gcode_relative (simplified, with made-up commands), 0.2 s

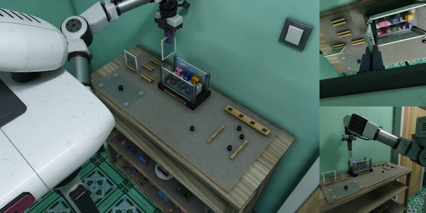R 775 166 253, -1 0 -100, -1 -100 0, 3. Base. Camera 65 -507 946, 45 48 -75, 70 -72 -4

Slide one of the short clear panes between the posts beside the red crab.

G91 G1 X-0.4 Y-0.9 Z-5.5 A-0.1 B-0.4 C0.5 S0.3
